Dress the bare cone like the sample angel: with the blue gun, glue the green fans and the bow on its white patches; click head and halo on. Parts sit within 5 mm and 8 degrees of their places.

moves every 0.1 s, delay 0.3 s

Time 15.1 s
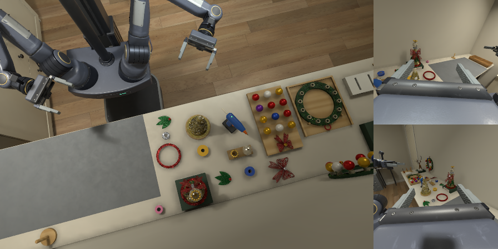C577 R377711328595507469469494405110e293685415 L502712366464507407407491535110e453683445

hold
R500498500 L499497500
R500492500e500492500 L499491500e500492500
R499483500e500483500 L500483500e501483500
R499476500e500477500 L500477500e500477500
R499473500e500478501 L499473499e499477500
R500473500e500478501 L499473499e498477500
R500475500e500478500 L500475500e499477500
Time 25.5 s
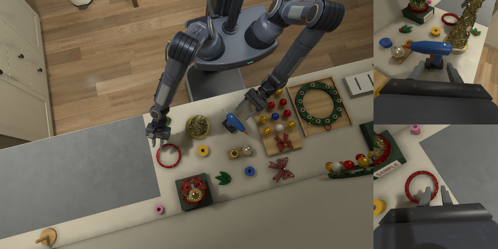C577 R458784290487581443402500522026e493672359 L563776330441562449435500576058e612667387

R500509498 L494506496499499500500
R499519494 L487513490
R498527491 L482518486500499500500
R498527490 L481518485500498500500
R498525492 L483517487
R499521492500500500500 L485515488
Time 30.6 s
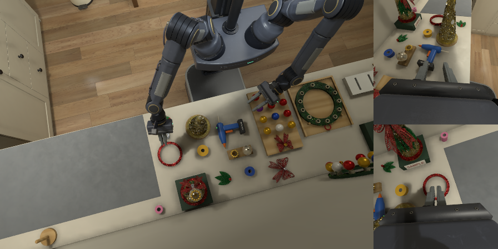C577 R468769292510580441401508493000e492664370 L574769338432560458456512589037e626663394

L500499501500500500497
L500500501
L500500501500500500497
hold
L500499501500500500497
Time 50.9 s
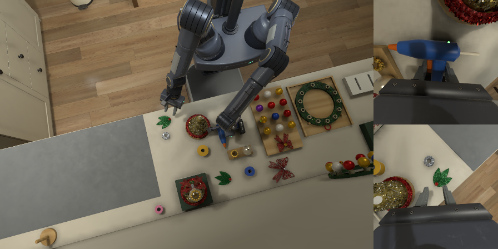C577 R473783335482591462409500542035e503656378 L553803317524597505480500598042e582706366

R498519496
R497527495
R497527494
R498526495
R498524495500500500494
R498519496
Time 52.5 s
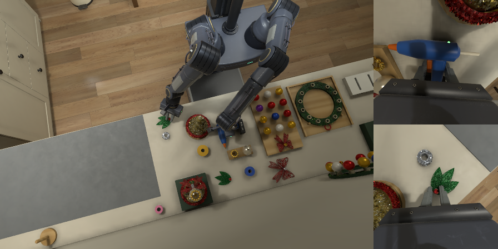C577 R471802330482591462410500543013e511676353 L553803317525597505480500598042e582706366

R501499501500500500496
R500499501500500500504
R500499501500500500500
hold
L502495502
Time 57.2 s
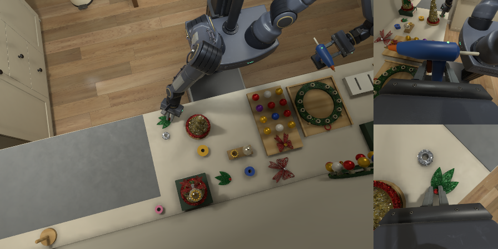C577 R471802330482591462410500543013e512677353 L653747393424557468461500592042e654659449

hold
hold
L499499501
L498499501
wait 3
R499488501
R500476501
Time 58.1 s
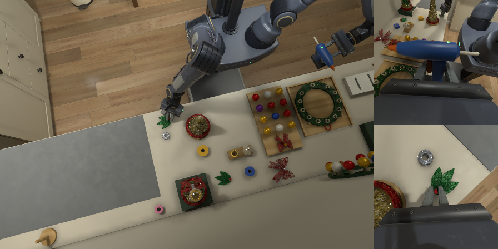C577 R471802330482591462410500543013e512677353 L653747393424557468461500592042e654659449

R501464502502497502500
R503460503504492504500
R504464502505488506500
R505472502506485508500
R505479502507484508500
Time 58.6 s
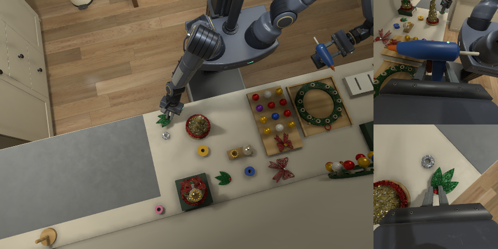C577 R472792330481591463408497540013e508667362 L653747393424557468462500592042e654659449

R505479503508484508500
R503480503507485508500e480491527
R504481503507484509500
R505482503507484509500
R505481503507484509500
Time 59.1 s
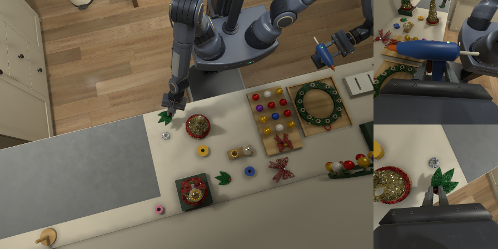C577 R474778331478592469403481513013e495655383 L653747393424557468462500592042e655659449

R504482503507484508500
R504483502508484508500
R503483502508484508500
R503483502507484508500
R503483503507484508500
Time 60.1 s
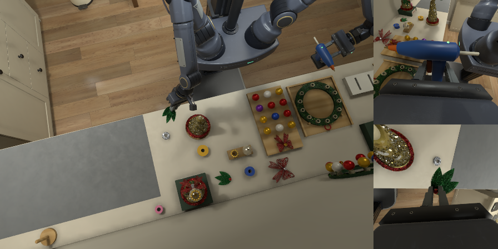C577 R479759333465591476424458451013e489650400 L653747393424557468461500592042e655659449

R503483501507484509500
R503483501508484509500
R503483502508484508500
R504484502507484508500
R504485502507485509500
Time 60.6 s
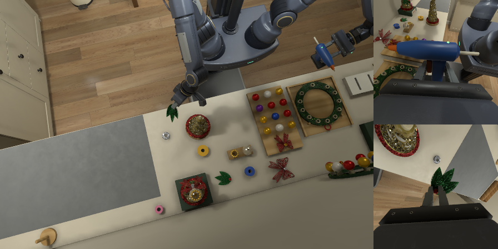C577 R481751333458588477449456426013e487650405 L653747393424557468461500592042e655659449

R504485502507485509500 L498499500500500501500
R504485501507484509500 L489500497501503502500
R505485501507484509500 L478502492503506503500
R506486501508485509500 L465503486506510505500
R506487501508485509500 L456504481507513506500e518513487
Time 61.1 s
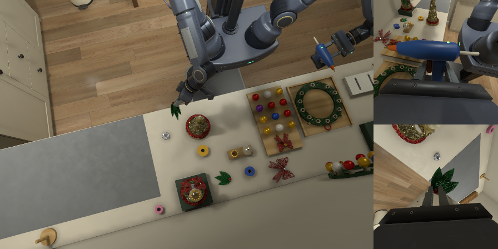C577 R484743334451584476479462410013e486650408 L652747393423556469462499592042e655659449

R506488501508485509500 L451504480508515507500e523517482
R506489502508485510500 L450504479508515507500
R507490502508485510500 L450504480508514507500
R508491502508485510500 L449505480508514507500
R508491502508485510500 L449506481508514507500
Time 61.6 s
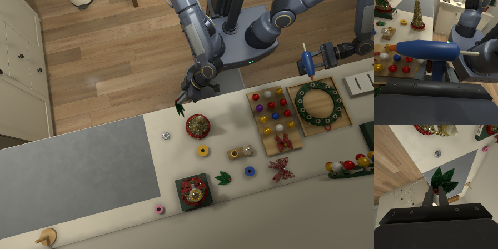C577 R487736334445579473511474404013e485650409 L632749384414550493483485597042e662664443

R509492502508485510500 L449506482507514507500
R509493501508486510500 L449507484506513506500e508532450
R509494501508486510500 L449508485505512506500
R510495502508486510500 L448510486505512506500
R510497502508486510500 L448511487505511505500
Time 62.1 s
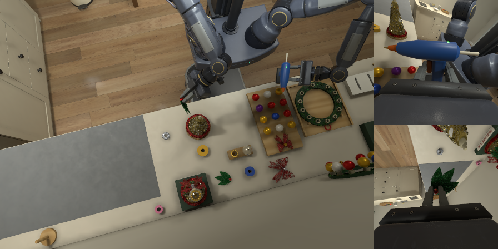C577 R492731335439573468540493409013e486650408 L606753374410538522511470595042e672678421

R510498501508486511500 L450511488504510504500
R511498501508486511500 L449512489503510505500
R512499502508487511500 L449513491503510504500e474535453
R512501502508487511500 L449514492503509504500
R513502501508486511500 L449514492503509504500
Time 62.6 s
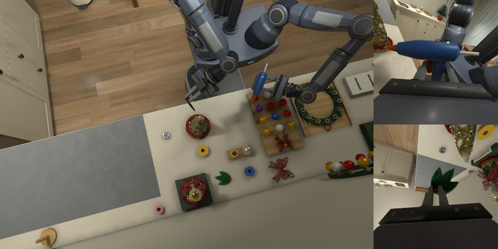C577 R497730335435566462561515423013e489650405 L579759367415527544534464587042e667694394

R513503501508486511500 L449515492502509504500
R513503501508487511500 L449515492502509504500
R513504502508487512500 L452514492502508504500
R514505501508487512500 L460512490502506503500
R515507501508486512500 L469511488501504502500
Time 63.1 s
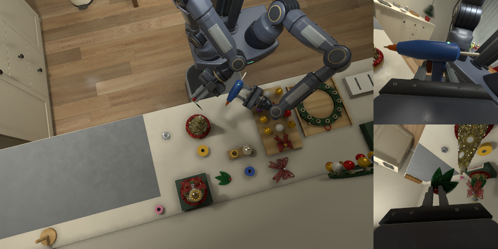C577 R504731335433559455572539443013e494649401 L552767363422518560551463577042e650711371

R514507502507488511500 L478509487500502501500
R513506502506489510500 L482508487
R510504501505492507500 L486507487
R506502501503495504500 L490505489
R503501501501497502500 L494503493
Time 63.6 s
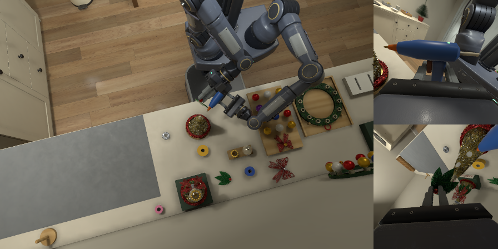C577 R511734335433551447572561468013e502649395 L534773356428514568560463571042e629724361

hold
hold
hold
hold
hold
hold
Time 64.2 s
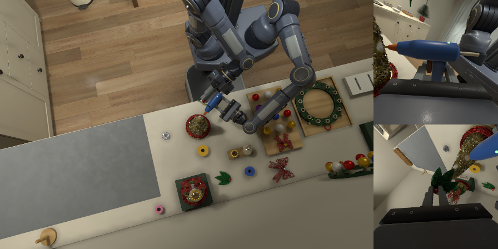C577 R513735335434550444571566475013e505649393 L530776352428514568559463571042e622728359

hold
hold
L501498501
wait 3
L500499502500500500490
L500499502500500500490
L500499501500500500490
L500499501500500500490
L500499501500500501490
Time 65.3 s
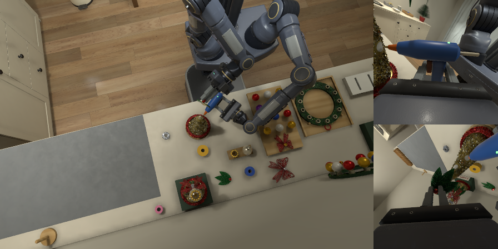C577 R513735335434550444571566475013e505649393 L530775352428514568559463571042e622728359

L501499501500500501490e502505500
L501499501500500500490
L500499501500500500490
hold
hold
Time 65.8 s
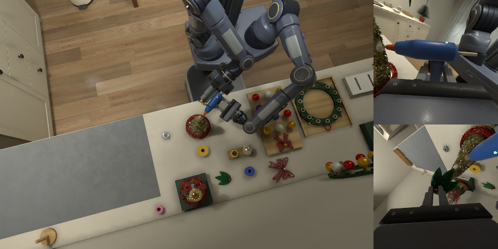C577 R513735335434550444571566475013e505649393 L530775352427513568560463571035e622728359

L501499501500500500507
hold
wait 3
L500498501500500500507
hold
L500499501500500500507
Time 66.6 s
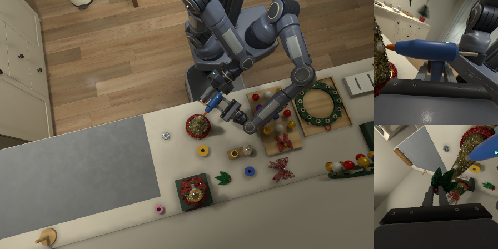C577 R513735335434550444571566475013e505649393 L530775352428514568559463571037e623729359

hold
L500499502500500500507
hold
L500499501500500500507
L501499501500500501508
hold
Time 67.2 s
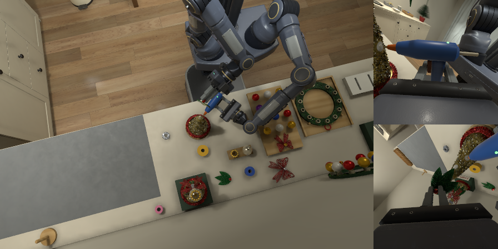C577 R513735335434550444571566475013e505649393 L530775352428514568559462571039e622729359

L500499501500500500508
hold
L500499501
hold
hold
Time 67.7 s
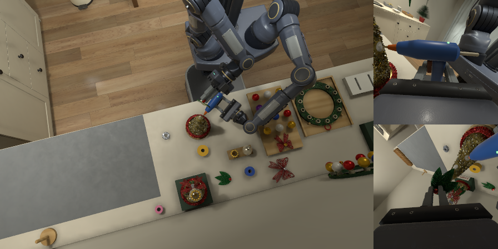C577 R513735335434550444571566475013e505649393 L530775352427513568560463571041e623729359

L501499501500500500490
hold
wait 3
L500498501500500501490
L500498501500500501490
L500499501500500500490
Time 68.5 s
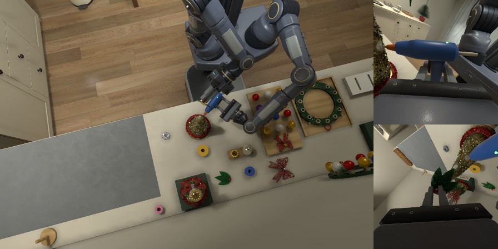C577 R513735335434550444571566475013e505649393 L530775352428514568559462571036e623729359

L500499501500500500490
L500499501500500500490
L500499501500500500508
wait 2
L500499502500500500508
hold
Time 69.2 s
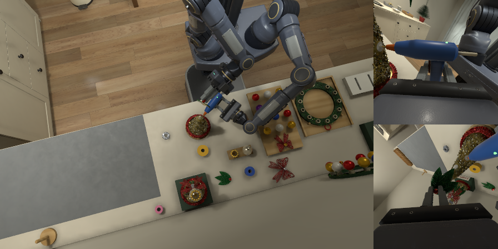C577 R513735335434550444571566475013e505649393 L530775352428513568559462571035e622729359

L501499501500500500508
hold
L501499501499500500508
hold
hold
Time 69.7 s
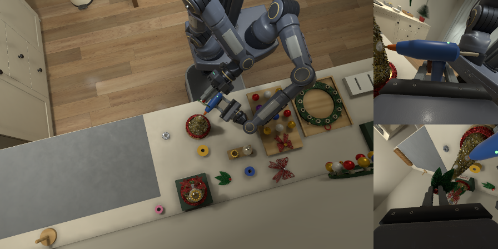C577 R513735335434550444571566475013e505649393 L530775352428513568559462571040e622729359

L523488518499499500500
L548477534497497499500
L577470537493492497500e585445539
R503502502 L595469532489488494500e590436561
R510525503502499502500 L606469528486485493500e583431582
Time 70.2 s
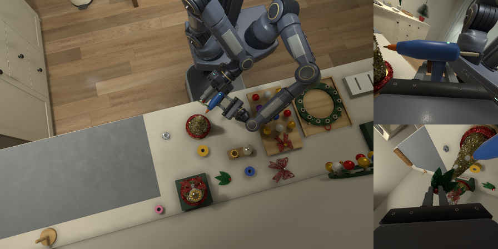C577 R513735335434550444571566475013e505649393 L536773357427515567558463572041e626726360

R518553504504498503500e556515462 L606471527486485493500e563432595
R516576504 L604474528487484492500e542437602
R509585505499501499500 L600477529488482492500
R499568501 L582483526490483493508
R492543493499501498500 L567488522493485494500
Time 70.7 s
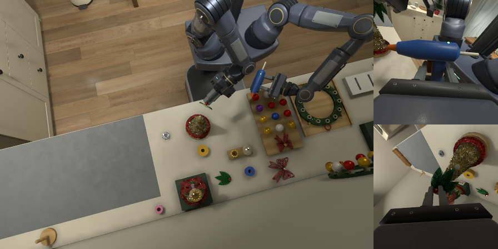C577 R518750335433549445569569478013e516652386 L585758371416535542535476591041e667694393

R490518487 L553491519495486495500
R490507487 L550493518495485495500
R492502489 L552495519494484495500
R494501492 L553496520494484495500e486487530
R496501495 L549497519495484496500
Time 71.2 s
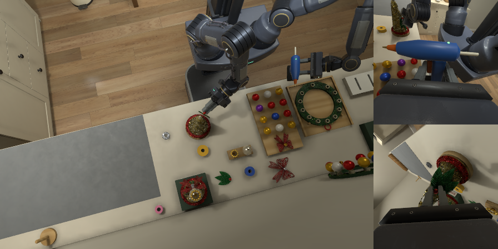C577 R517775332433549445569568475013e539670366 L623751382413549510505488599042e669671433

L545497518496484496500
L533498514497487497500
L522499509498492497500
R499499501499500500500 L511499505499496498500
hold
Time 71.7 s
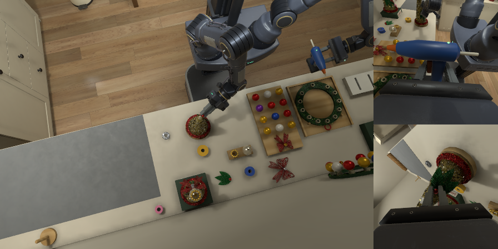C577 R515776329433549445570568476013e537670364 L649750392419555481475498597042e661664447

hold
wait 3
R498500500 L498499501
R497500500 L498499500
L498499500
hold
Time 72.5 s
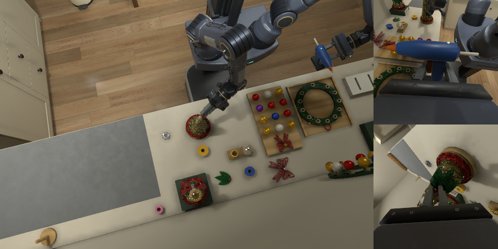C577 R515776329433549444570567475013e537671364 L654750393421557476470500595042e660663449

hold
hold
hold
R498500500
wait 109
R498500500500500500510
R498500500500500500507
hold
hold
hold
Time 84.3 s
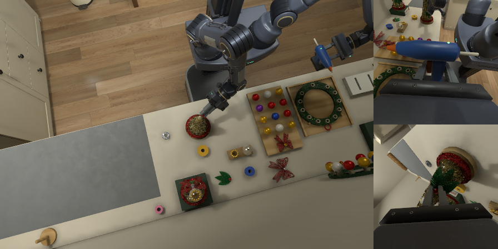C577 R515776329433549444570567475013e537671364 L653750393421557476470500595042e660663449

hold
hold
hold
hold
hold
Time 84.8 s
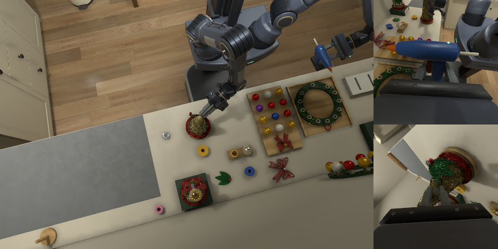C577 R514776329433549444569568475020e537671364 L653750393421557476470500595042e660663449

hold
hold
hold
hold
R503497505500500499515
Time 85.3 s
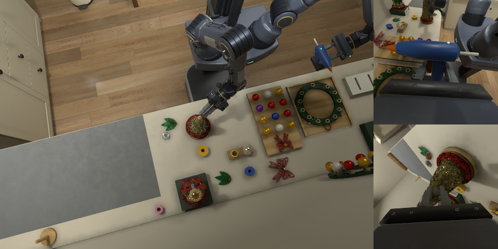C577 R514776329433549444569568475020e537671364 L653750393421557476470500595042e660663449

R508494510
R510492512
R510492513
R509493511
R507494508
